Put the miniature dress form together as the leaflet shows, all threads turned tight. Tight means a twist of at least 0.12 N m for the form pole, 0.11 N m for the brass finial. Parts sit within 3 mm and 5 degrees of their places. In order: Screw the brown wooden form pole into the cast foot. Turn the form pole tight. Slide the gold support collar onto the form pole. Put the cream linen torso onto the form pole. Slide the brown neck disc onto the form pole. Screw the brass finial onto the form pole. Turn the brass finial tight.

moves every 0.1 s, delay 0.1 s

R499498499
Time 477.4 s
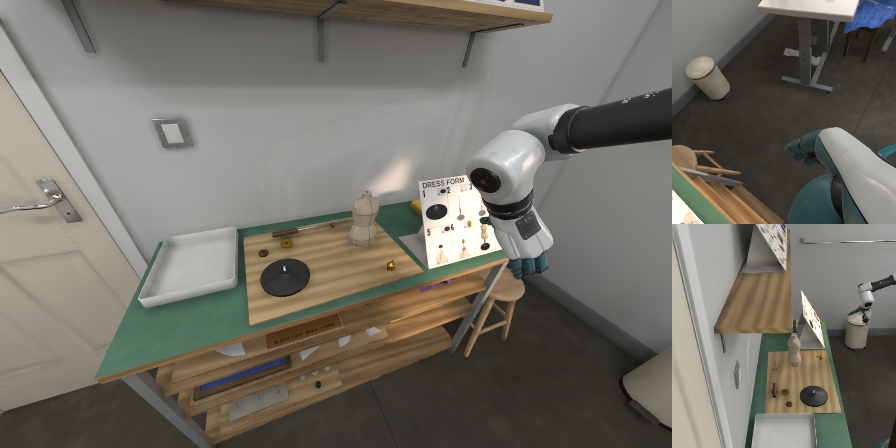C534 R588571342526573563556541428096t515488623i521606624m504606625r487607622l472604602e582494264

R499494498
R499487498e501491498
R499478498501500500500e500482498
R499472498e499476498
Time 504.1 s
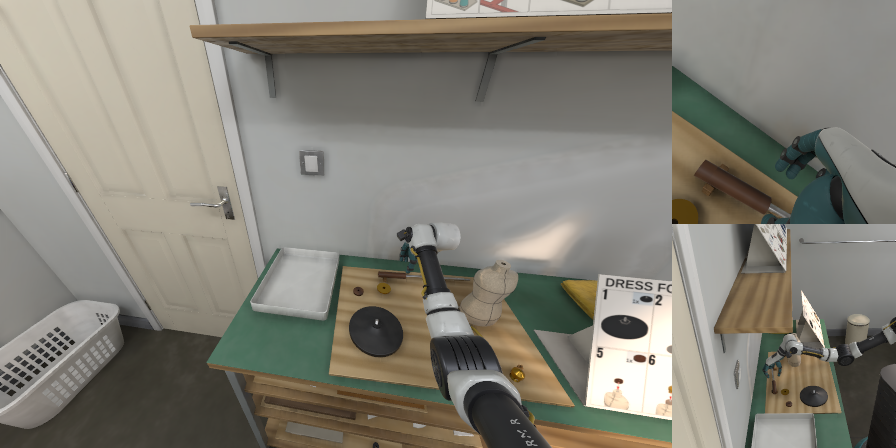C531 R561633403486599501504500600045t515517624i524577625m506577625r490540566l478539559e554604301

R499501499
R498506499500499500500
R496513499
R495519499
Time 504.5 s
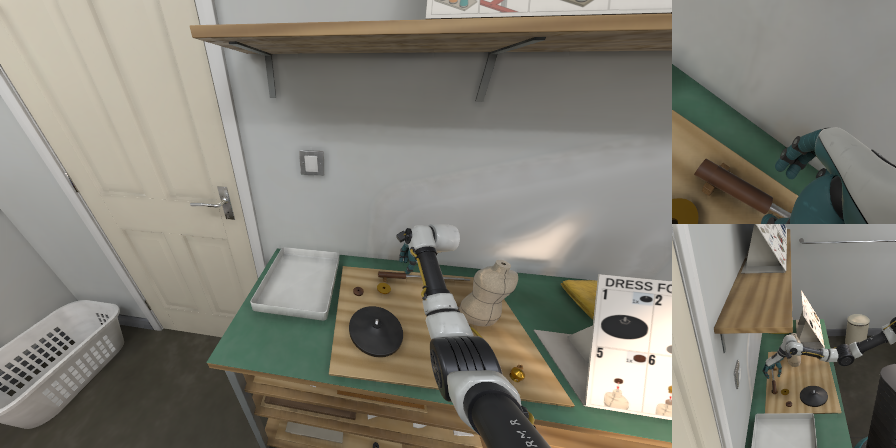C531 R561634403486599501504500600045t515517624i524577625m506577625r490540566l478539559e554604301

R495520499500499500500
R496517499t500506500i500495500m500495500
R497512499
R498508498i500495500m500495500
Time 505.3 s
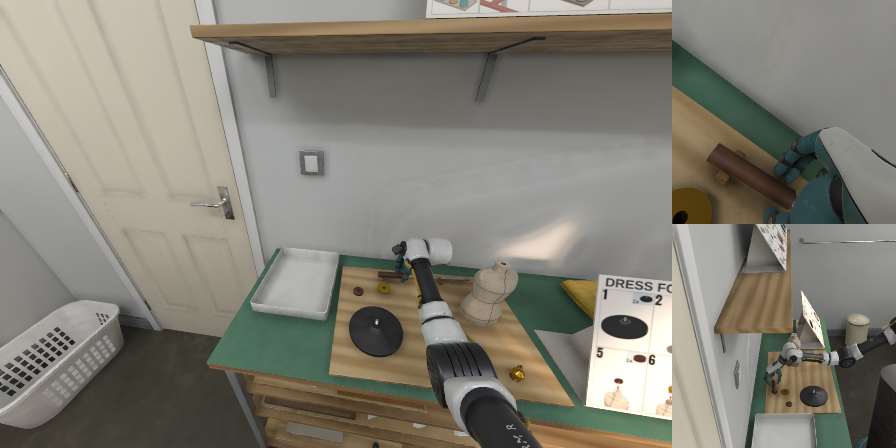C531 R559645403486599500502500600031t515525624i524571625m506571625r490540566l478539559e552607300

Rt499507501i500490501m500489501
Rr500500501l500500501
Rt500502499i500498499m500499499
Rt502513495i499495497m500496496r500500498l500500498
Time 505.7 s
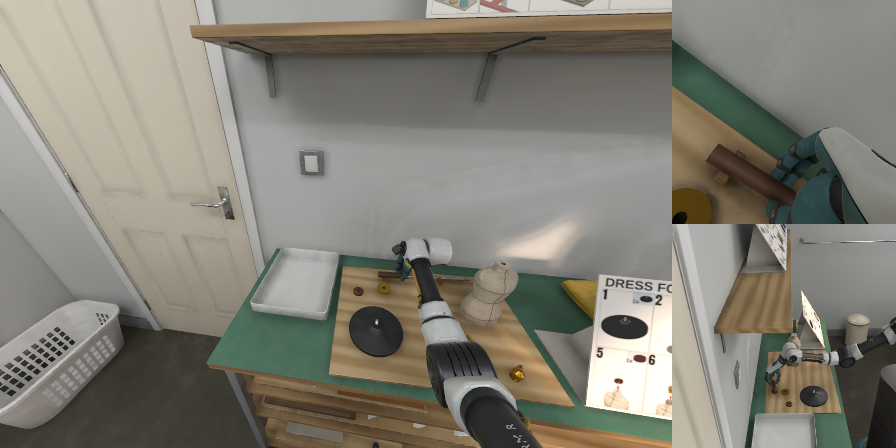C531 R559645403486599500502500600019t515530624i524564626m506564626r490540566l479539559e552607300

Rt503524490i498490495m499491494r500500497
Rt503528488i498486495m499487494l501500497
Rt503526489r500500497l501501497
Rt503527489i498485495m500486494r500500497
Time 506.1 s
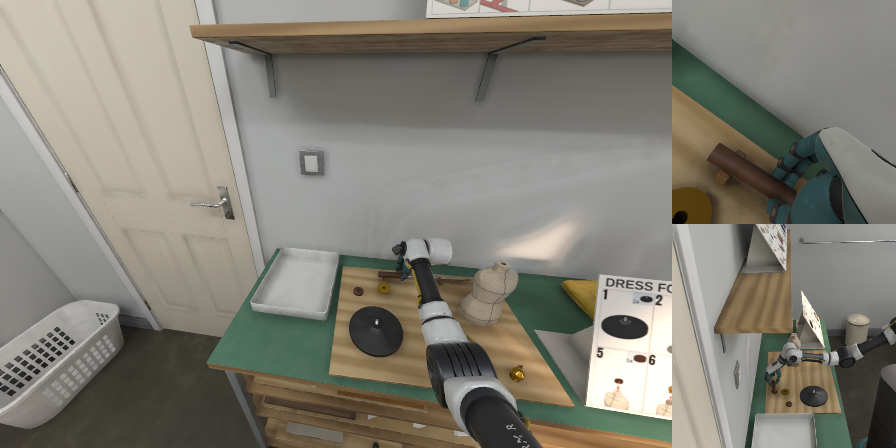C531 R559646403486599500502500600016t515532623i523564625m506564625r490540564l479539557e552607300

Rl500500498
Rr500500497l500500498
hold
Rr500501497l500501498
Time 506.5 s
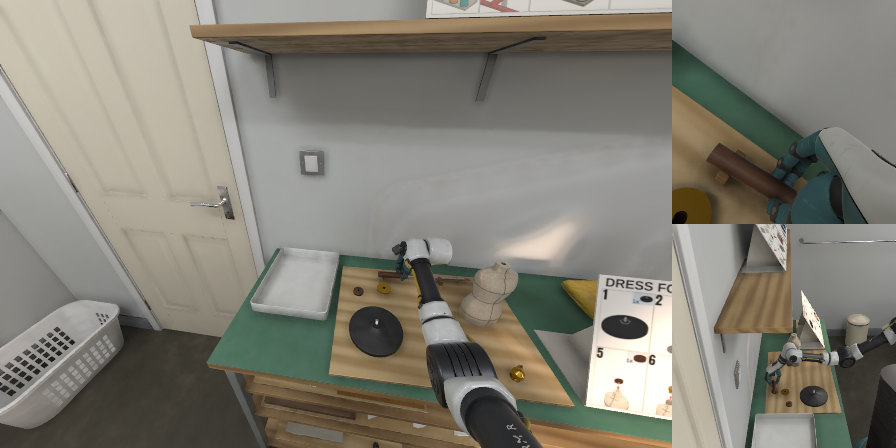C531 R559645403486599500502500600016t515532623i524563625m507563624r490540561l479540555e552607300

R499496499
R499492499
R499486499r500501498l500501498
R500477498
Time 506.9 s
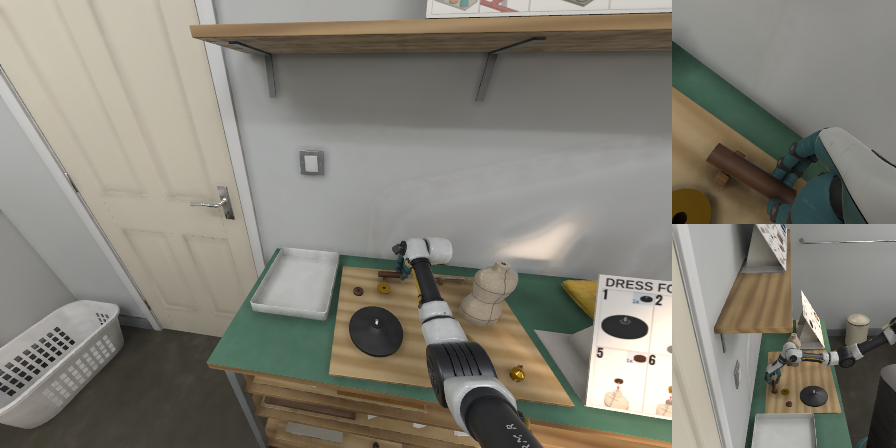C531 R559645403486599500502500600016t515532623i524563625m507563624r490541558l479540553e552606300

R501470498501500499500
R505469495503498494500r499501499
R510472493506496489500
R513477490508495485500
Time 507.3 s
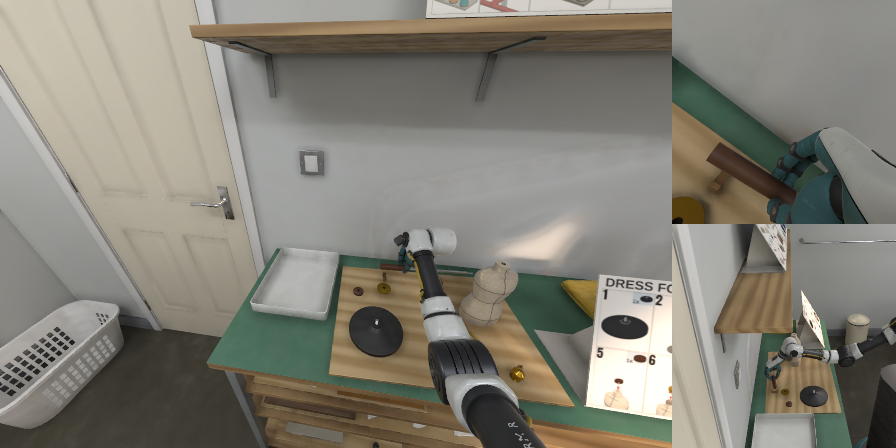C531 R560635402489599502501498600016t515532623i524563625m507563625r490542556l478541551e553606300

R514479488508495483500
R513481486508495483500
R513480485508495483500
R512480482508495482500
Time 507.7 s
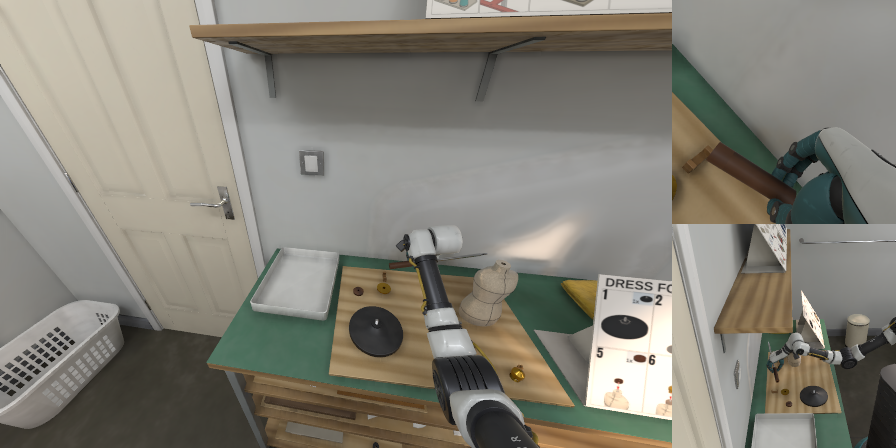C531 R567627399511599513492487599016t515532623i524563625m507563625r490542556l478541551e555612295

R512479480508496482500
R512480477508497482500
R513479475509498483500
R512479471509498483500
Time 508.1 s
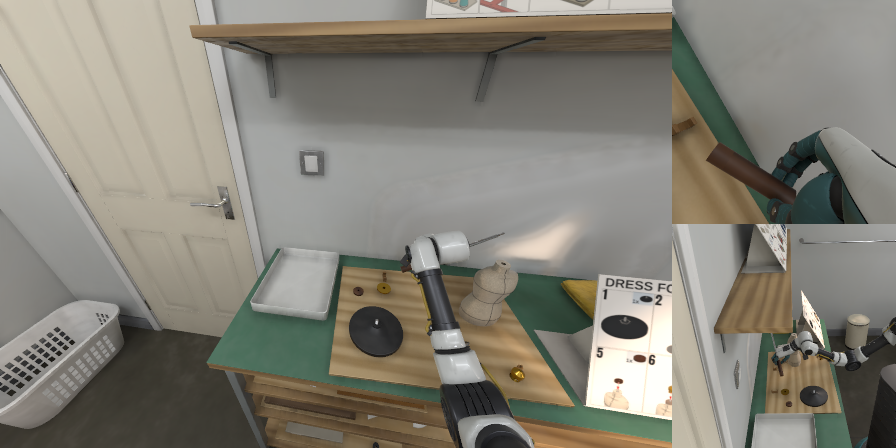C531 R573619391534591526482479596016t515532624i524563625m507563625r490542556l478541551e558619288

R512479466509499482500
R511478462509500483500
R510479458510500483500
R510482454508500482500
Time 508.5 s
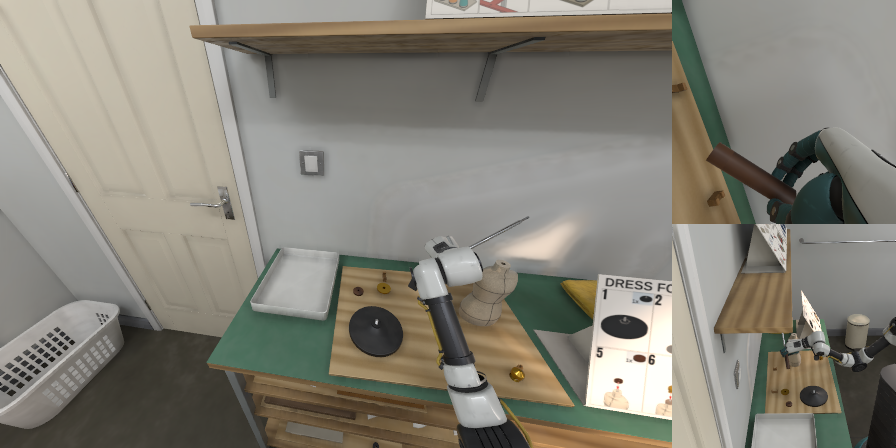C531 R579610379554575538475472592016t515532624i524563625m507563625r490542556l478541551e564627275

R512488450506501481500
R513493450503502481500
R513498451501502481500
R512500453498502481500
